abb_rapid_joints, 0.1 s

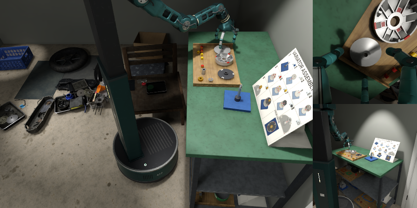R joints -7 42 56 -21 -64 -147, 661 33 83, 0 0 -100, -92 39 0, 116, tips 0 -67 152, 57 33 153, -57 33 152. Torso joints 763. Base. Camera -290 -1075 964, 25 65 -72, 91 -42 -6
MoveAbsJ [-6.8,42.3,56.5,-20.9,-64.1,-146.9], vmax, fine, tool0;
g_MoveTo 115.7;
Set_thumb [0.0,-66.5,152.5];
Set_index [57.4,33.1,152.5];
Set_middle [-56.9,32.9,152.5];
Set_torso [763.3];
Set_base [0.0,0.0,0.0];

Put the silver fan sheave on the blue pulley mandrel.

MoveAbsJ [-6.8,42.2,55.2,-21.7,-63.2,-145.5], vmax, fine, tool0;
g_MoveTo 116.1;
Set_thumb [0.0,-66.8,152.2];
Set_index [58.0,32.9,152.5];
Set_middle [-57.3,33.0,152.4];
